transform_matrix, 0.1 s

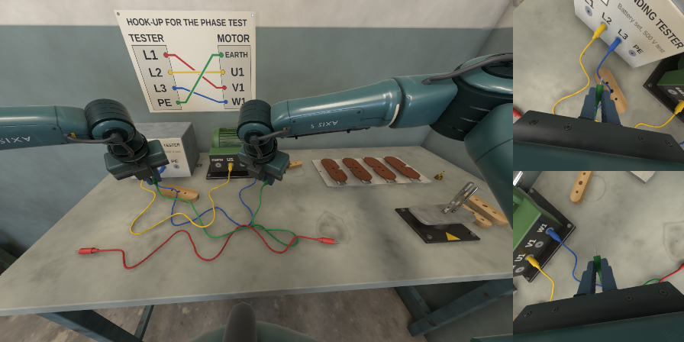R 488 -63 97, 39 -19 -90, -58 -81 -8, 11. L 510 253 97, 41 13 -90, 45 -89 8, 11. Base. Head -4 35. Camera 117 -6 391, 81 -6 -58, -7 -100 0
right matrix: 0.715 -0.584 0.386 0.488 -0.559 -0.808 -0.187 -0.063 0.421 -0.082 -0.903 0.097; gripper: 0.011
left matrix: 0.795 0.449 0.407 0.510 0.437 -0.890 0.128 0.253 0.420 0.076 -0.904 0.097; gripper: 0.011
base: 0.000 0.000 0.000
head: -0.069 0.619

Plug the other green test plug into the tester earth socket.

right matrix: 0.793 -0.442 0.419 0.507 -0.441 -0.892 -0.105 -0.013 0.420 -0.101 -0.902 0.096; gripper: 0.000
left matrix: 0.843 0.329 0.426 0.524 0.338 -0.940 0.057 0.249 0.419 0.096 -0.903 0.096; gripper: 0.000
